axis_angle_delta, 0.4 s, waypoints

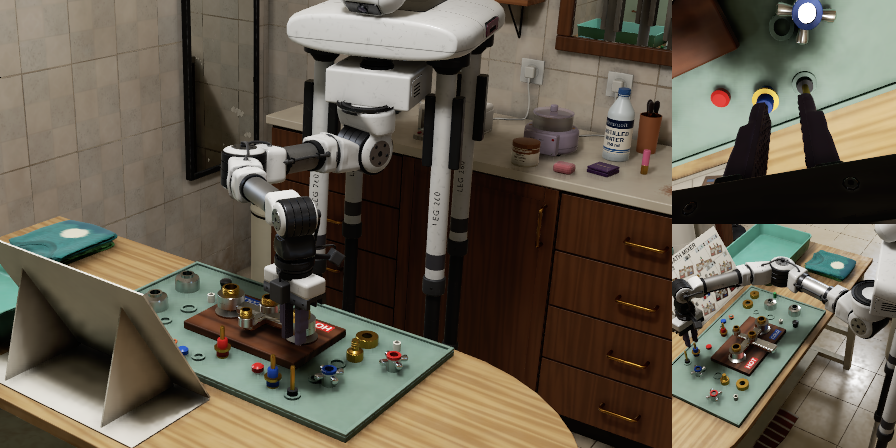R 848 82 121, 0 0 -100, 41 91 0, 24. Base. Camera 2271 661 935, -88 -31 -36, -35 94 3

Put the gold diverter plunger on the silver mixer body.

position: 3.0 0.9 -1.0; rotation: 0.20 -0.96 0.19 0.7
base: -0.1 0.0 0.0
